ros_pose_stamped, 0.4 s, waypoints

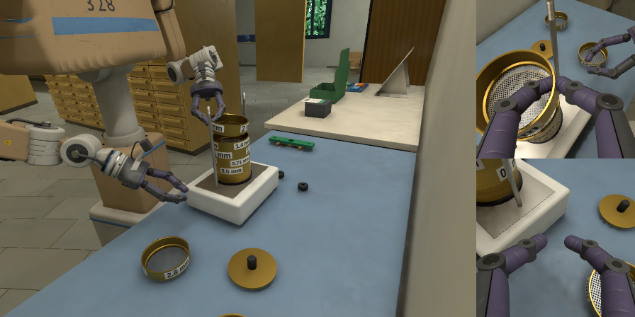R 296 -165 114, 74 35 -58, 43 -90 0, 18, tips 0 -17 146, 0 17 146. L 321 -18 251, 37 -74 -56, -90 -42 -3, 0, tips 0 6 145, 0 -6 146. Base. Camera 617 -617 461, -31 84 -44, 95 32 -6
right_pose: {position: {x: 0.2956, y: -0.1649, z: 0.1141}, orientation: {x: -0.866, y: -0.193, z: -0.449, w: 0.101}}
right_gripper: {position: 0.0181}
right_thumb: {thumb_x: 0.0000, thumb_y: -0.0174, thumb_z: 0.1459}
right_index: {index_x: 0.0000, index_y: 0.0173, index_z: 0.1462}
left_pose: {position: {x: 0.3207, y: -0.0175, z: 0.2511}, orientation: {x: 0.740, y: -0.480, z: 0.405, w: 0.240}}
left_gripper: {position: 0.0000}
left_thumb: {thumb_x: 0.0000, thumb_y: 0.0062, thumb_z: 0.1446}
left_index: {index_x: 0.0000, index_y: -0.0058, index_z: 0.1456}
base: {forward: 0.0000, left: 0.0000, turn_left: 0.000}

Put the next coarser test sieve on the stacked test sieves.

right_pose: {position: {x: 0.2961, y: -0.1644, z: 0.1140}, orientation: {x: -0.866, y: -0.193, z: -0.449, w: 0.101}}
right_gripper: {position: 0.0178}
right_thumb: {thumb_x: 0.0000, thumb_y: -0.0166, thumb_z: 0.1459}
left_pose: {position: {x: 0.3187, y: -0.0186, z: 0.2355}, orientation: {x: 0.738, y: -0.483, z: 0.409, w: 0.234}}
left_gripper: {position: 0.0006}
left_thumb: {thumb_x: 0.0000, thumb_y: -0.0188, thumb_z: 0.1295}
left_index: {index_x: 0.0000, index_y: 0.0321, index_z: 0.1176}
base: {forward: 0.0001, left: -0.0002, turn_left: 0.000}
